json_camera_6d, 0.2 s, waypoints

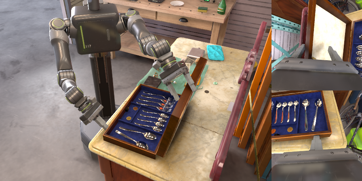R -141 173 1186, 67 73 18, -44 57 -69, 0. L 198 11 1011, 46 88 -12, -59 41 70, 82. Camera 1912, -2 -77 -63
{"right": {"position": [-0.141, 0.173, 1.186], "rotation": [0.602, -0.382, -0.701, -0.441, 0.573, -0.691], "gripper": 0.000}, "left": {"position": [0.198, 0.011, 1.011], "rotation": [-0.663, 0.245, -0.708, -0.592, 0.407, 0.695], "gripper": 0.082}}

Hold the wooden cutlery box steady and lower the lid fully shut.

{"right": {"position": [-0.140, 0.172, 1.186], "rotation": [0.601, -0.383, -0.702, -0.441, 0.573, -0.690], "gripper": 0.000}, "left": {"position": [0.169, 0.004, 1.023], "rotation": [-0.650, 0.263, -0.713, -0.605, 0.387, 0.695], "gripper": 0.082}}
